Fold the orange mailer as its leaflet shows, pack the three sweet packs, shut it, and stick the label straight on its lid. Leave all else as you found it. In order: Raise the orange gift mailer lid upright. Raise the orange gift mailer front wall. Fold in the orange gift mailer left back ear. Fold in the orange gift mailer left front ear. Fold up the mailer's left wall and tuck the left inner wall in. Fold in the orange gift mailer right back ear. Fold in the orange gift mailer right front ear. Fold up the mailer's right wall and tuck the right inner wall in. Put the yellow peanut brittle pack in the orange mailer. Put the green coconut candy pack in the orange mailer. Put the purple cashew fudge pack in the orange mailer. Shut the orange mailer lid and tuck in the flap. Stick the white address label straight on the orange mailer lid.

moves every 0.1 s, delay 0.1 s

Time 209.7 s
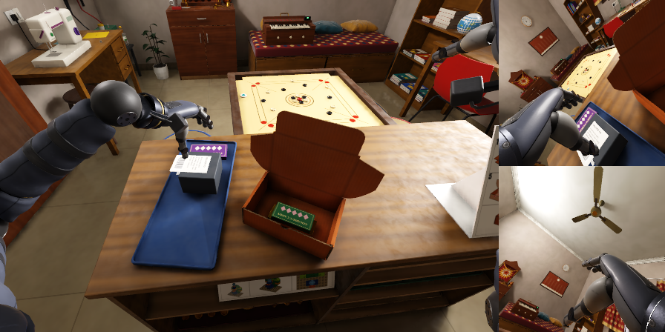C544 R581520358500526597500403526096t515488623i521604625m504607625r487607622l472604602e603600272 L466591373510598518459521411090t515506624i521400626m504401625r487400622l472400605e389583304 E514544

L497523544493485502500t500498500m500501500l500499500
L496523545494484503500t500496500m500501500l500501501
L496523545494484502500t500501499m500501500r500502500l500502501
L496523546493484502500t500498500i500502500m500502500l500502501
L496524546494484502500t500501500i499500500m500501500
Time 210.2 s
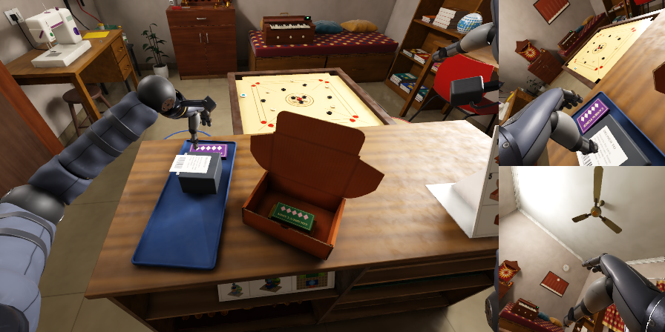C544 R581520358500526597500403526096t515488623i521604625m504607625r487607622l472604602e603600272 L463604398503600506487506401084t515502624i521403626m504403625r487402622l472402606e407586316 E514544

L496527544495487502500i500500499
L496529540496490502500i500499500
L496526532499494501500
L497522522
L498513511i500501500
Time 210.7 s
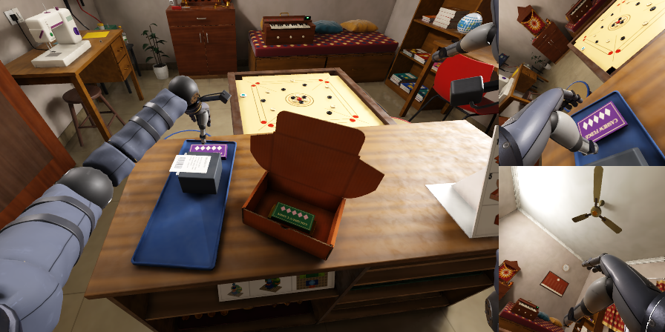C544 R581520358500526597500403526096t515488623i521604625m504607625r487607622l472604602e603600271 L461618416500600499502499400085t515503625i521402626m504403625r487402622l472402606e422585323 E514544

hold
hold
L501499500
L500501500t500503500i500497500m500497500r500497500l500498499
L499511497500501500500
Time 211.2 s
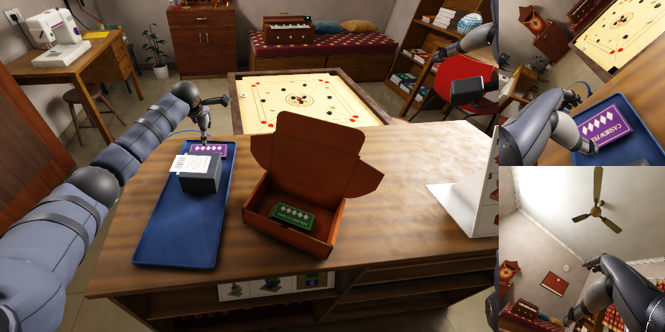C544 R581520358500526597500403526096t515488623i521604625m504607625r487607622l472604602e603600271 L461619417500600500502500400085t515503625i521403625m504403625r487402622l472402606e423585323 E514544

L498522493500502500500l500498499
L498531494
L499535498
L500531500e502508497
L501523500
